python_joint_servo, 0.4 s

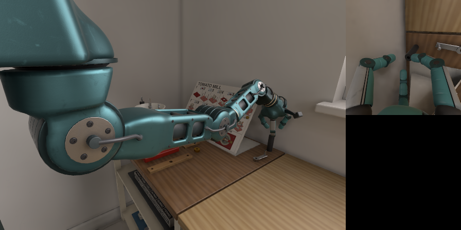R joints -9 70 40 -31 -56 -127, 820 74 111, 44 8 -89, -76 55 -33, 41, tips 0 -29 153, 25 14 153, -25 14 152. Torso joints 465. Base. Camera 60 -278 420, 53 79 -32, 83 -56 -1
arm.servo_j([-0.161, 1.226, 0.696, -0.541, -0.973, -2.211])
arm.gripper.move(0.041)
arm.move_thumb(0.000, -0.029, 0.153)
arm.move_index(0.025, 0.014, 0.153)
arm.move_middle(-0.025, 0.014, 0.152)
torso.move(0.465)
base.move(0.000, 0.000, 0.000)

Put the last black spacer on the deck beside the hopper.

arm.servo_j([-0.167, 1.224, 0.666, -0.561, -0.932, -2.200])
